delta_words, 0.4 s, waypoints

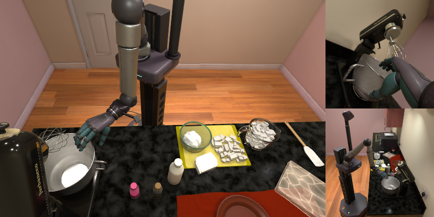R -245 644 368, -40 76 -51, -50 -65 -58, 85, tips 15 -3 125, 21 97 126, 4 96 126, -12 95 122, -29 98 106. Camera 827, 4 74 67, 100 -6 0

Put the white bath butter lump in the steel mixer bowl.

R right 42 up 48 away 16 tipaway 1 cw 1 tipright 2 open 3t500498500i500501500m500502500r500504500l501501500
